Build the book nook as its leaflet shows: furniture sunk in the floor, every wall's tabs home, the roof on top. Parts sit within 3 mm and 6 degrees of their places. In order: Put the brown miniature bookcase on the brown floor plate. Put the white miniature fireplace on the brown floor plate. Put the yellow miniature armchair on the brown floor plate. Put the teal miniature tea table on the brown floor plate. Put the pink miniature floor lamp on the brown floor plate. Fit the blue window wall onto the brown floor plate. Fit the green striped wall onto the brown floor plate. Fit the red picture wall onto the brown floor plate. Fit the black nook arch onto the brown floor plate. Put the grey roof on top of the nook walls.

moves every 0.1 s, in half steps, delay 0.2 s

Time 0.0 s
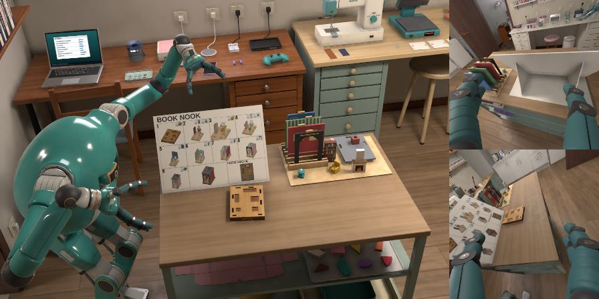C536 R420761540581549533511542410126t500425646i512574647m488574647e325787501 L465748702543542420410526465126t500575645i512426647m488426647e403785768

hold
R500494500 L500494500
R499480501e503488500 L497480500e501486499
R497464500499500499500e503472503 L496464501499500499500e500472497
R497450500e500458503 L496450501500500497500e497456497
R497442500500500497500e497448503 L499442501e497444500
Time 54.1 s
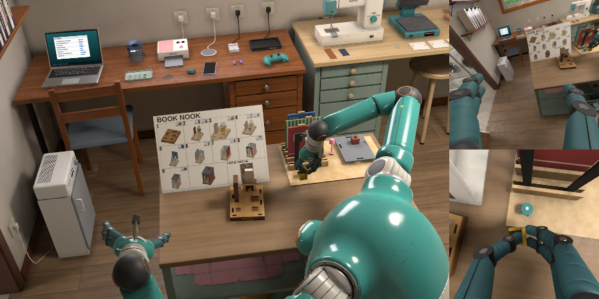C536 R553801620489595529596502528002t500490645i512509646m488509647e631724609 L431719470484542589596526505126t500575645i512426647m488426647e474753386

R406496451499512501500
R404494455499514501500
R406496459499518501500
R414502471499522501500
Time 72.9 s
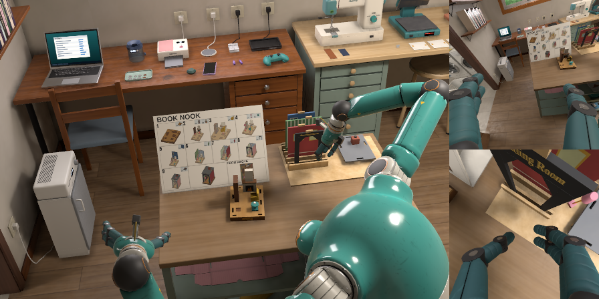C536 R576793633480596521571500570031t500475646i512524646m488523647e650708591 L431719470484542590596526504126t500575645i512426647m488426647e474753386

R566498578504462504500
R546496586504464504500
R520498584503468503500
R502504577503474503500
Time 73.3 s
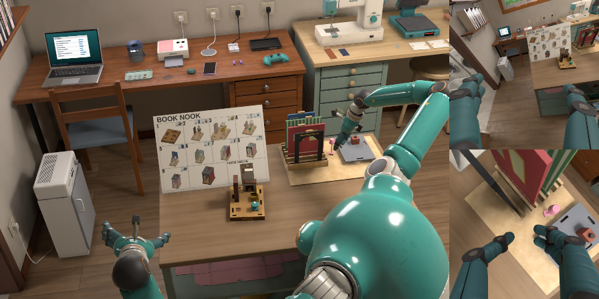C536 R592792649471594516549500587031t500475646i512524646m488523647e654708587 L431719470484542590596526504126t500575645i512426647m488426647e474753386

R492510556501482501500
R492512529
R495512510
hold
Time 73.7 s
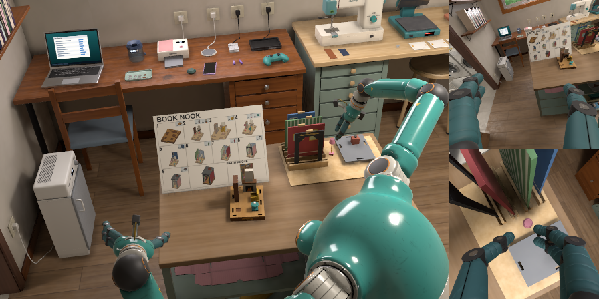C536 R593793665465593511532501595031t500475646i512524646m488523647e648714596 L431719470484542589596526504126t500575645i512426647m488426647e474753386

R500502500501498501500
hold
R500498500500500500500
hold
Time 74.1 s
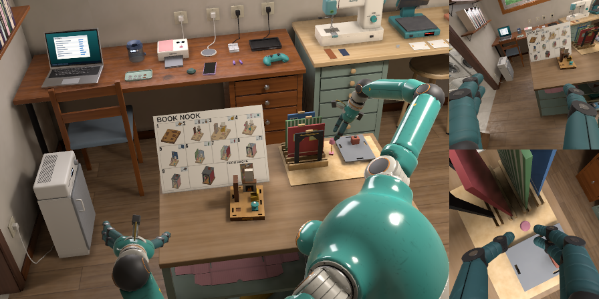C536 R593795666465593511530500595031t500475646i512524646m488523647e647715597 L431719470484542589596527505126t500575645i512426647m488426647e474753386

R500500500
hold
hold
R496508501
R491516502
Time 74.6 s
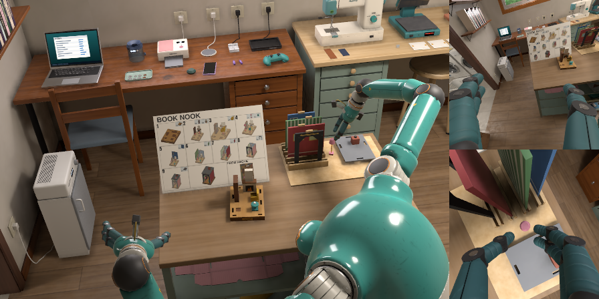C536 R593795666465593511530500595031t500475646i512524646m488523647e647715597 L431719470484542589596526505126t500575645i512426647m488426647e474753386

R487526504
R487530504500500497500
R487528504
R490524504
